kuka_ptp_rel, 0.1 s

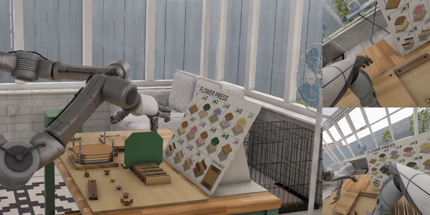R joints 41 26 -15 96 55 -63 54, 760 -119 196, 0 82 -58, 100 0 0, 104, tips 6 -34 118, 25 136 118, 7 136 118, -11 137 114. L joints 68 30 -55 53 62 -68 36, 837 174 76, -26 -10 -96, -97 0 26, 104, tips 6 35 118, 25 -136 118, 6 -136 118, -11 -137 115. Torso joints 739. Base. Camera 274 -1629 526, 34 92 -19, 94 -34 3

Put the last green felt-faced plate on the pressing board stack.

R: PTP_REL {A1 -0.93, A2 -0.63, A3 1.76, A4 -2.38, A5 3.76, A6 2.53, A7 -2.95}
